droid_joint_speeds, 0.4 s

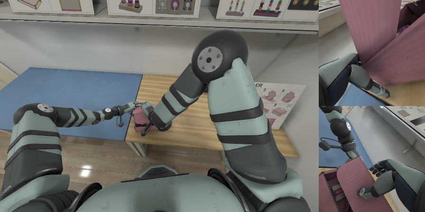R joints 133 -12 41 128 34 50 14, 442 39 161, 32 16 -94, 85 40 35, 57, tips 14 3 104, 18 74 105, 4 73 105, -10 74 102. L joints 94 33 25 88 -38 -4 -85, 543 108 40, 25 -39 -89, -48 74 -46, 81, tips 12 11 103, 17 -89 104, 3 -90 105, -11 -90 102. Torso joints 772. Base. Head -6 55. Camera 126 -6 674, 57 -6 -82, -10 -99 0

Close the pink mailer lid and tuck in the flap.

[-0.75, 0.14, 0.16, -0.12, 0.93, 0.82, 0.30, 0.31, -0.005, 0.002, 0.000, 0.000, 0.000, 0.000, 0.000, 0.000, 0.000, 0.000, 0.000, 0.000, 0.00, 0.00, 0.00, 0.00, 0.00, 0.00, 0.00, 0.00, 0.000, 0.000, 0.000, 0.000, 0.000, 0.000, 0.000, 0.000, 0.000, 0.000, 0.000, 0.000, -0.001, 0.000, 0.000, 0.000, 0.00, 0.00]
